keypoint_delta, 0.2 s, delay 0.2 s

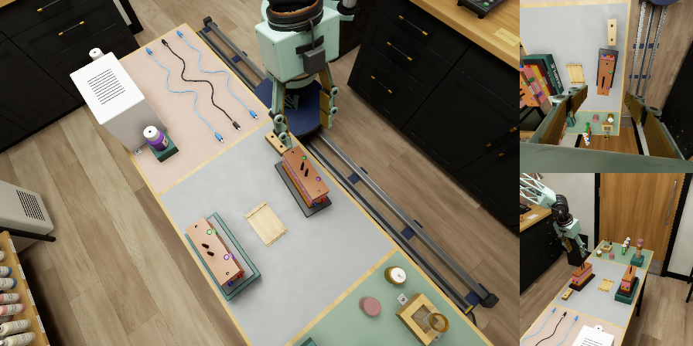R 75 537 327, 15 95 -29, 88 1 47, 95. Base. Camera 815, -5 93 38, 100 6 0

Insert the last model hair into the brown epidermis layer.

R500499512496500499505499504 B500500500
